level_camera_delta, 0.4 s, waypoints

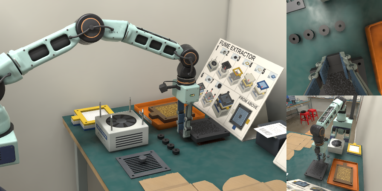R 155 765 1528, 0 100 0, -40 0 92, 31. Base. Camera 806, 0 38 92, 100 -1 0

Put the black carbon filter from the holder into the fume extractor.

R485408497500500500489 B500500500
